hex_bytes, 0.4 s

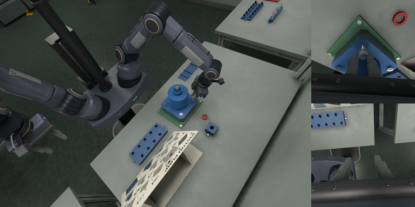R -440 446 152, 0 100 0, -66 0 -75, 50. L 73 747 476, -34 94 2, -4 0 -100, 18. Base. Camera 1649, -17 84 51, 98 19 0

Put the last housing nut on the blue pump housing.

8008008008008008008B38097F98417F47FB7D9ED4800800800
